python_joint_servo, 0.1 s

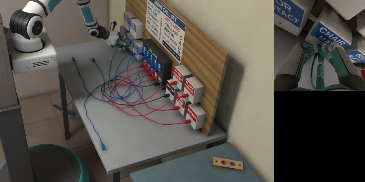R joints -39 67 90 57 -40 84, 682 333 63, 83 -3 -56, -21 -94 -26, 5, tips 0 -9 141, 6 -2 140, 5 8 141, -4 13 143, -11 -10 143. Torso joints 791. Base. Camera -97 -1507 1201, 34 72 -60, 92 -40 5
arm.servo_j([-0.684, 1.164, 1.571, 1.002, -0.702, 1.474])
arm.gripper.move(0.005)
arm.move_thumb(0.000, -0.009, 0.141)
arm.move_index(0.006, -0.002, 0.140)
arm.move_middle(0.005, 0.008, 0.141)
arm.move_ring(-0.004, 0.013, 0.143)
arm.move_little(-0.011, -0.010, 0.143)
torso.move(0.791)
base.move(0.000, 0.000, 0.000)

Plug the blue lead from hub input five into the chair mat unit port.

arm.servo_j([-0.679, 1.167, 1.561, 1.002, -0.701, 1.470])
arm.gripper.move(0.003)
arm.move_thumb(0.000, 0.000, 0.135)
arm.move_index(-0.007, 0.002, 0.130)
arm.move_middle(-0.004, -0.005, 0.130)
arm.move_ring(0.004, -0.003, 0.131)
arm.move_little(0.006, 0.000, 0.131)
